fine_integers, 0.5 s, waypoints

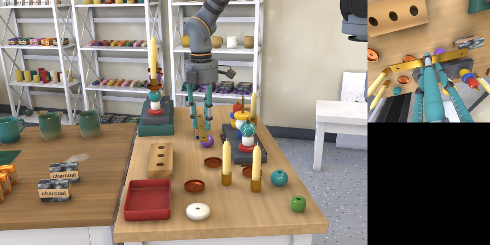R 642 141 103, -2 0 -100, 98 -18 -2, 37. Base. Camera -155 914 519, 71 -61 -35, -66 -75 -3
64171,14091,10298,-24023,-20113,218,3669,0,0,0

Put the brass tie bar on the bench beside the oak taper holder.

62814,19806,3675,-24146,-20046,-5,3406,-26,53,6
